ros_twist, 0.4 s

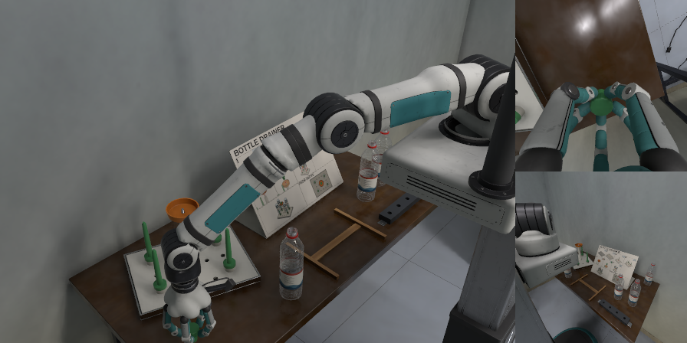R 379 615 77, -1 0 -100, -9 100 0, 30, tips 0 -22 147, 21 -7 147, 14 19 147, -14 19 147, -22 -7 146. Base. Camera -256 1028 997, 59 -60 -54, -72 -69 -2

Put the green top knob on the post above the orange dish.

twist: {linear: {x: 0.107, y: -0.085, z: 0.191}, angular: {x: 0.01, y: -0.01, z: 1.07}}
gripper: {position: 0.015}
thumb: {thumb_x: 0.000, thumb_y: 0.000, thumb_z: 0.000}
index: {index_x: 0.000, index_y: 0.000, index_z: 0.000}
middle: {middle_x: 0.000, middle_y: 0.000, middle_z: 0.000}
ring: {ring_x: 0.000, ring_y: 0.000, ring_z: 0.000}
little: {little_x: 0.000, little_y: 0.000, little_z: 0.000}
cmd_vel: {linear: {x: 0.000, y: 0.000}, angular: {z: 0.000}}
